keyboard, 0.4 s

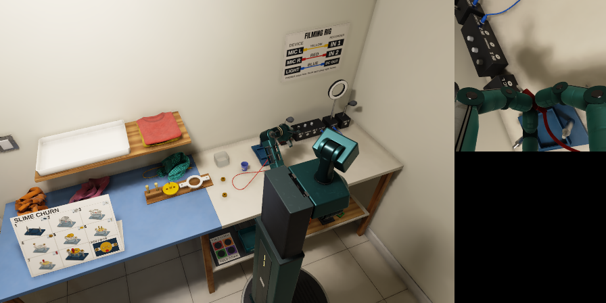R 329 1204 1399, 45 79 41, -58 61 -54, 8, tips 0 -7 134, 13 8 136, -13 8 136. Base. Camera 2196, -2 68 74, 100 2 0

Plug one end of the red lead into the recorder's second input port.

> x8 B 21 0 0.1
